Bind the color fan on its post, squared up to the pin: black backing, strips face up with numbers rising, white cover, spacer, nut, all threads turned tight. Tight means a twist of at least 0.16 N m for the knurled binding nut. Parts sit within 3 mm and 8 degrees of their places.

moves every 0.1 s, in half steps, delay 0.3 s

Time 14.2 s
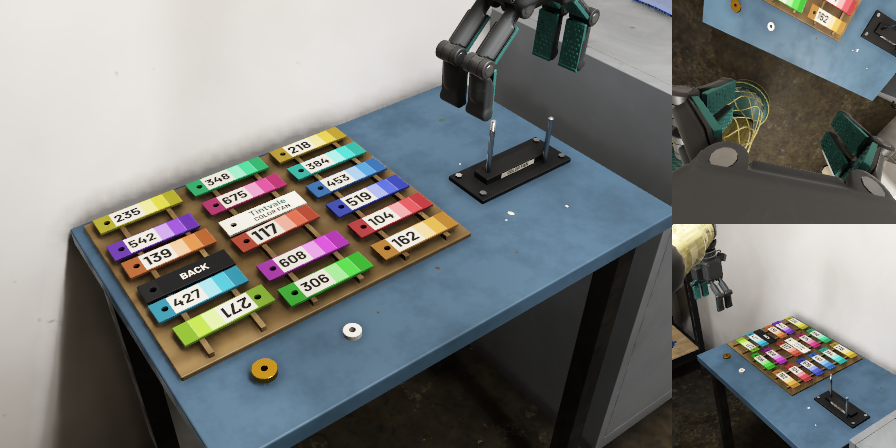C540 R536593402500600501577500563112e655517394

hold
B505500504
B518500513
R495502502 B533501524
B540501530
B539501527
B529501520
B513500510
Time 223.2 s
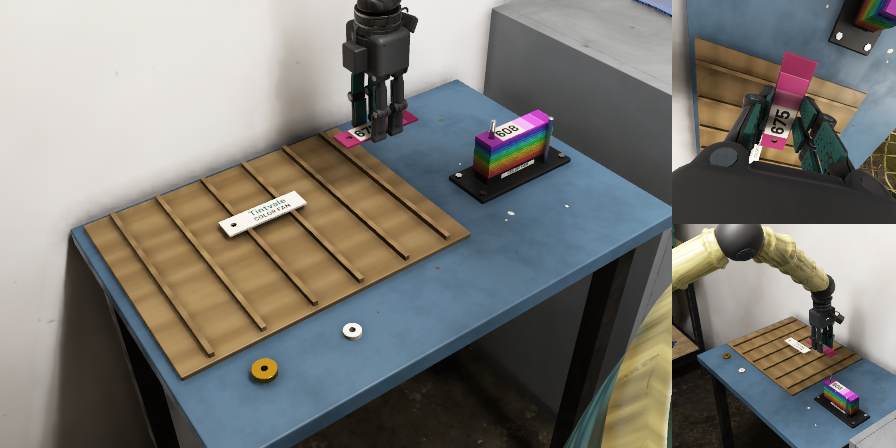C540 R512655490500600500556500417035e589527430

R597492516e577508486
R598496514498498499500
R596500513
R589502514e565514484
R571504511501500498500e552514486
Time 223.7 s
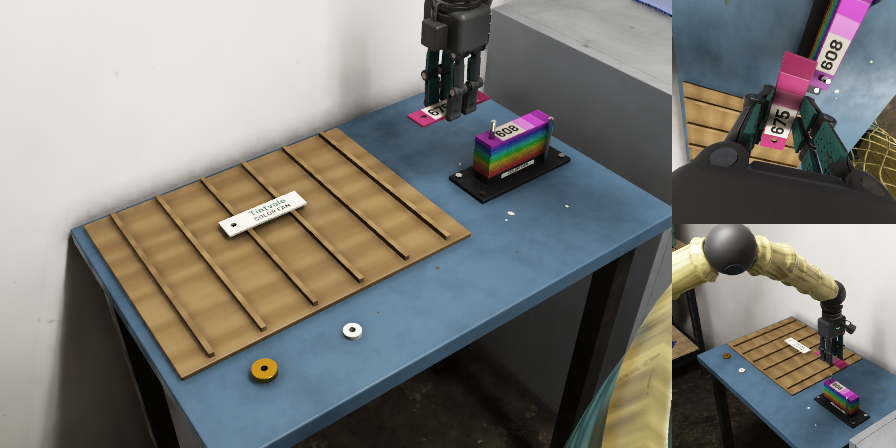C540 R540651495500600501556500417035e613526426

R551510506e533512492
R528512503
R509508500
R499504497
hold
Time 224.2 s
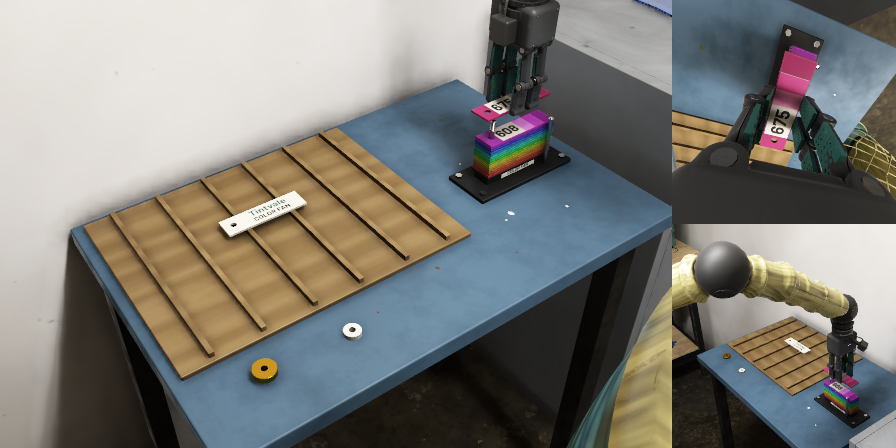C540 R562653498500600500557500418035e629530422

hold
R496498498
hold
hold
hold
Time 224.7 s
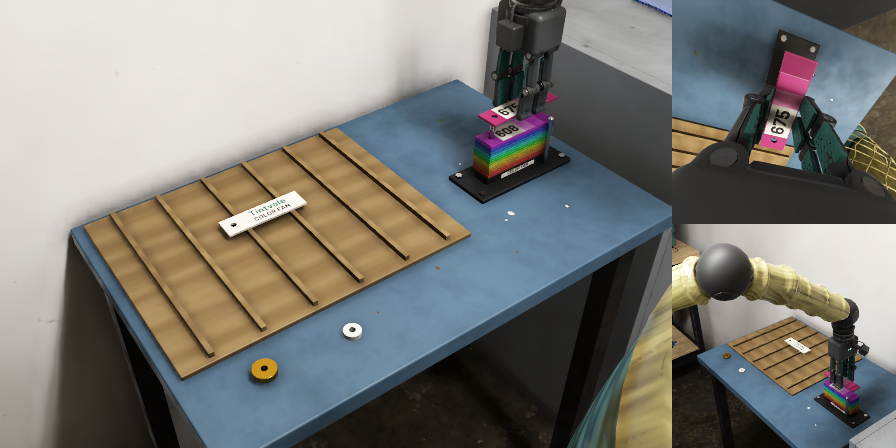C540 R563654498500600500557500418035e629530422

R501502498
R501506498
R502510501
R502514501
R500518500
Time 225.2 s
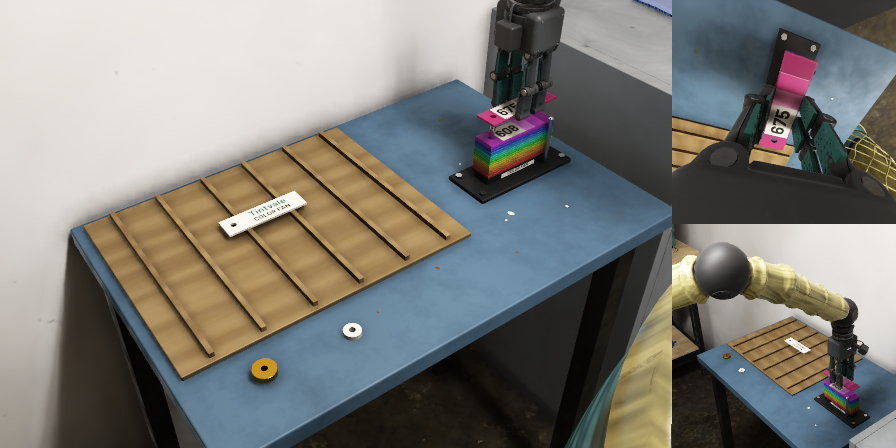C540 R563654498501600500557500418035e629531422

R500528500
R501538498502504496500e488512510
R501540498
R501522498501502498500
R499506497502502501500
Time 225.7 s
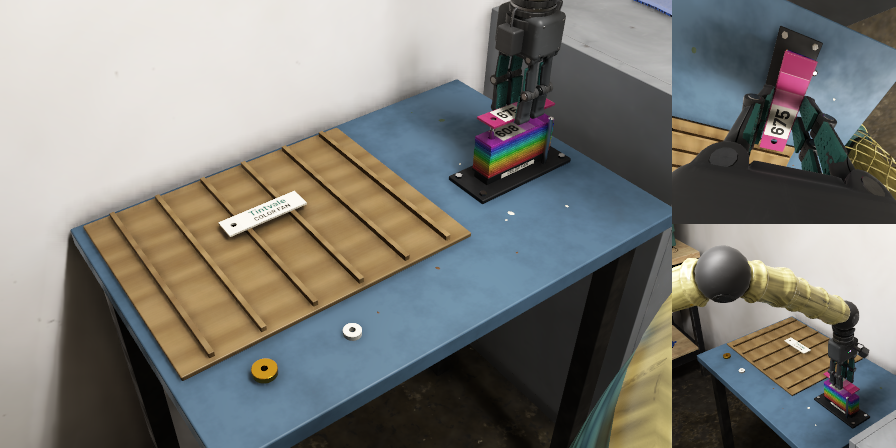C540 R563657498499600499557500418036e629533423

hold
R499506497
hold
hold
R500500500500500500500
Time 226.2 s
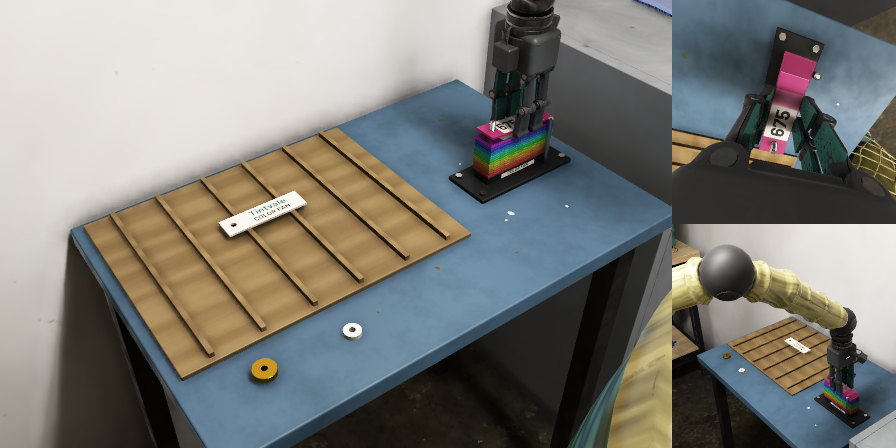C540 R563662498502600502555500417035e626533424

hold
R498500499
hold
hold
R498498499500500500500
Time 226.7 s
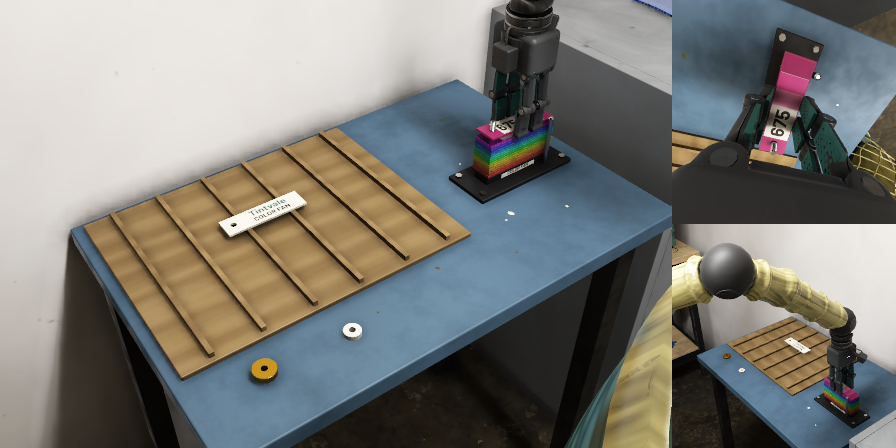C540 R563662498503600502555500417035e626533424

hold
hold
hold
R500500500500500500510
R499502497498502504508
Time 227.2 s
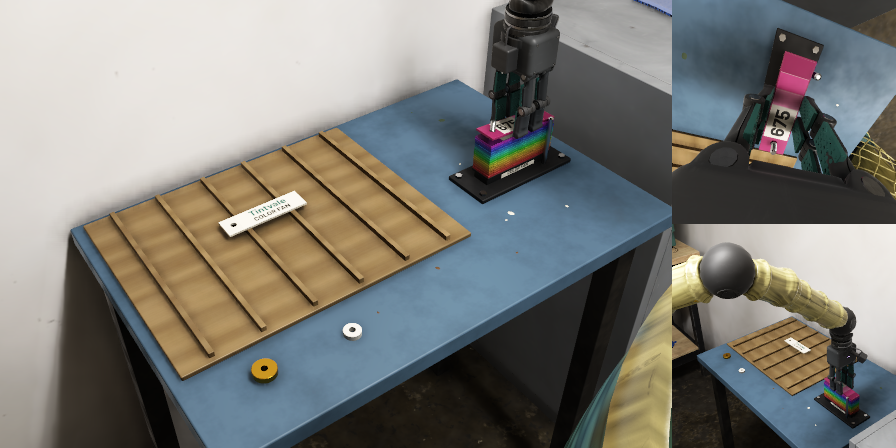C540 R563662498503600502556500417035e625532424

R499502497497502505500
R501502498
R501498498499500502500
hold
R496492498
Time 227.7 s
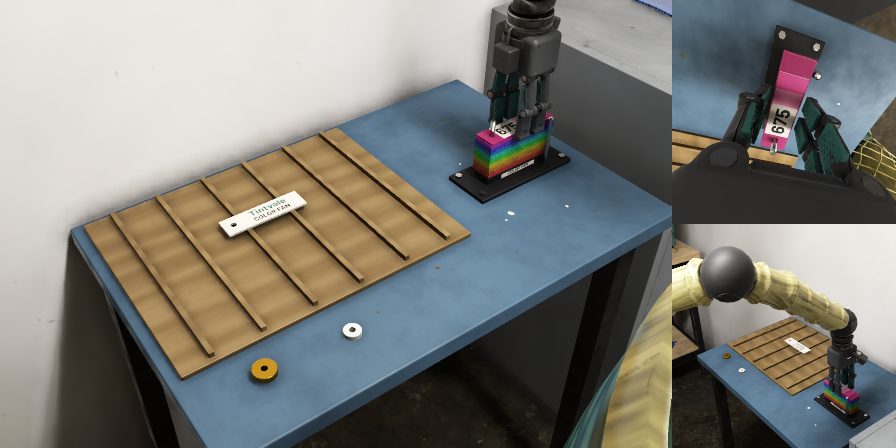C540 R563663498501600501555500416043e627534424

R495472497
R491452495e505480489
R474446489e498476490
R453454483e479474496
R424476477e455480509
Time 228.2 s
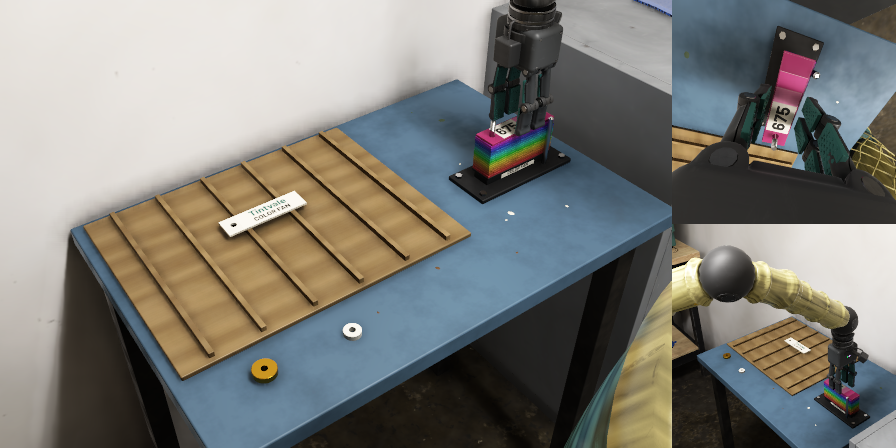C540 R563659498500600500555500416043e628533424

R406498472e436490519
R399512469e426494521
R400516467e425498520
R402516468500500500500e423502519
R403518470e424504517
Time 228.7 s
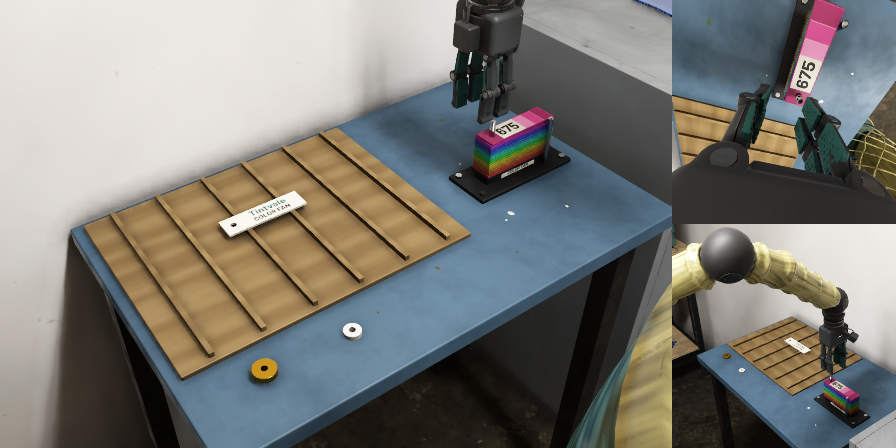C540 R545652493500600500555500416043e619526424

R404520473e420504515
R404520473e418504512
R400514471e417504509
R397512468e416506506
R399514469e415508504
